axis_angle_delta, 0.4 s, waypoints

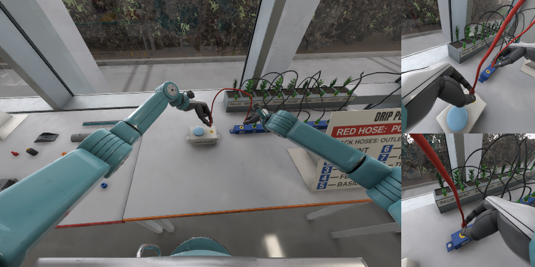R 619 -214 85, 40 53 -75, 73 -68 -9, 2, tips 12 35 124, 16 59 125, 6 44 66. L 596 -39 100, -44 -55 -71, -88 42 22, 2, tips 12 -35 124, 16 -59 126, 6 -45 66. Base. Head 0 50. Camera 147 0 554, 64 0 -77, 0 -100 0

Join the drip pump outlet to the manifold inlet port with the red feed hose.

right position: 0.0 0.2 -0.2; gripper: 0.0; thumb: 0.1 0.7 -0.2; index: 0.1 -0.7 -0.2; middle: 0.0 0.0 0.0
left position: -0.2 -0.2 -0.2; rotation: -0.99 -0.04 -0.12 0.3; gripper: 0.0; thumb: 0.1 -0.7 -0.2; index: 0.1 0.7 -0.2; middle: 0.0 0.0 -0.1
base: 0.0 0.0 0.0
